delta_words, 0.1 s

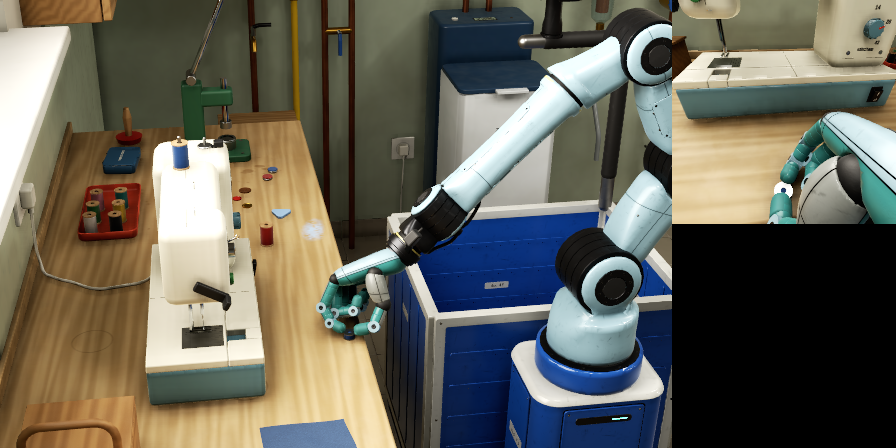R 14 946 1458, -16 85 -51, -96 0 29, 5, tips 21 38 128, 22 70 130, 8 52 79, -11 48 70, -25 48 63. Camera 952, 0 45 89, 100 1 0

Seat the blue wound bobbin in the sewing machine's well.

R right 0 close 5t501507497i501493497m500500497r499501497l500501498
